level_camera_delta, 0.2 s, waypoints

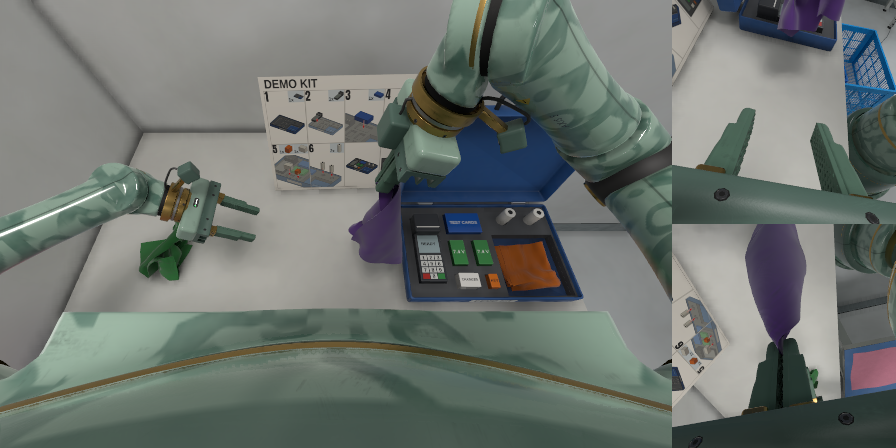R 70 308 225, -26 97 1, 0 1 -100, 2. L -175 481 246, 81 58 0, 0 0 -100, 51. Base. Head 0 63. Camera 671, 0 89 45, 100 0 0

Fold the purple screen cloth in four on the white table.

R501500500500481500502 L500500500 B500500500
